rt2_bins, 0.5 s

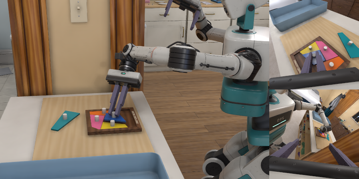R 366 -91 1134, 6 85 -52, 88 20 43, 128. L 500 450 873, 5 70 -72, 100 -7 0, 15. Base. Camera 79 1603 1427, 27 -90 -35, -96 -29 1

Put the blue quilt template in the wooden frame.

0 128 128 128 128 128 128 0 129 128 123 128 128 128 255 128 128 128
